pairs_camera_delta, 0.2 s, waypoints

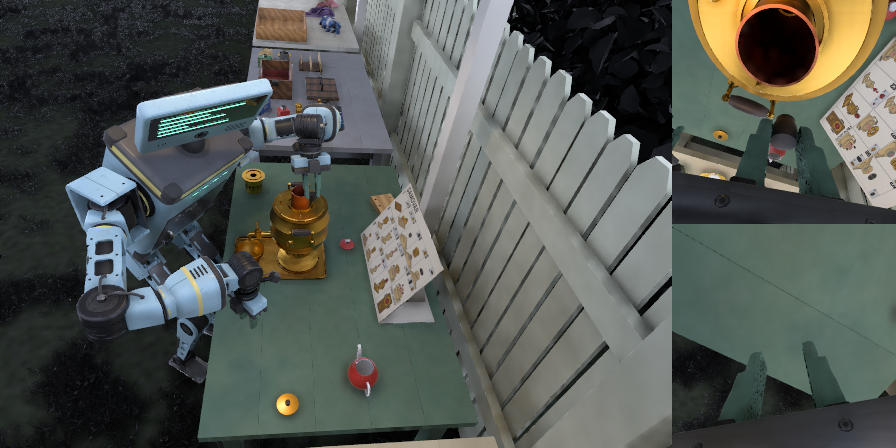R -244 266 1174, -10 74 66, 74 50 -45, 34. L -73 -94 1302, 2 92 39, 95 -15 29, 23. Base. Camera 1155, 9 -74 -67

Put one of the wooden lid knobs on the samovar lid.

R: position x=+0 y=+0 z=+0 | L: position x=-30 y=+23 z=+2 rotation rx=-0.6 ry=+4.3 rz=+4.9 grip=-23 | base forward=+0 left=+0 turn_left=+0.0
